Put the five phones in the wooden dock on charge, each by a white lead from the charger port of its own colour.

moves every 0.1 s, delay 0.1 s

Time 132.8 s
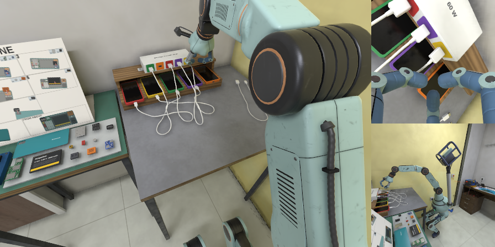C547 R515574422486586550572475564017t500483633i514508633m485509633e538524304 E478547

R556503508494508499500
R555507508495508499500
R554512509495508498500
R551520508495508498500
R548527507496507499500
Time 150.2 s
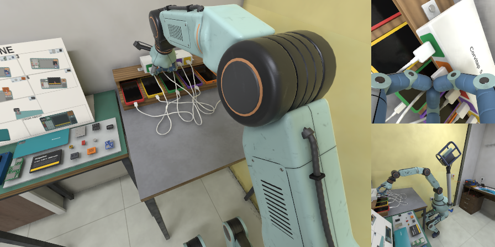C547 R474581412480581555565469570011t500486632i511507632m489507632e526524301 E478547

hold
Rt500499501
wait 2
R503490497
R509481494500502500500
R526484499497508501500
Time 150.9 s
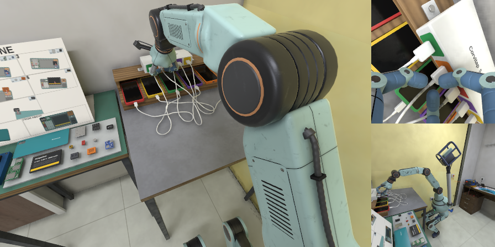C547 R475578412480581555565469569017t500483633i514508632m486508633e527522299 E478547

R544492506493514502500
R554497511492518502500
R558499512492520502500
R559500513492520502500
R560501513493521501500
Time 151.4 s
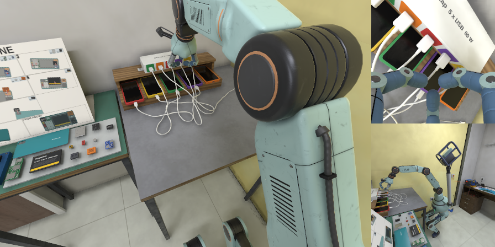C547 R501574416492587548584479550017t500483633i514508632m486508633e533524303 E478547

R559502513494521500500
R559503513495521500500
R558508513495521499500
R556514513496521499500
R555521513497521499500
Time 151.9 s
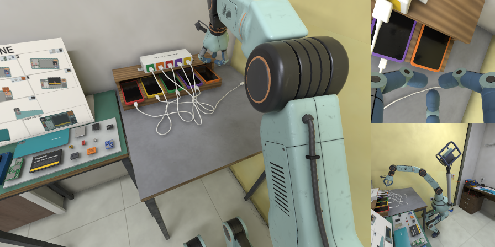C547 R534577422509592538597484516017t500483633i514508632m486508633e540532314 E478547

R552527512498519498500
R547533510499517498500
R542535509499515498500
R533530507499512498500
R523522506500509498500
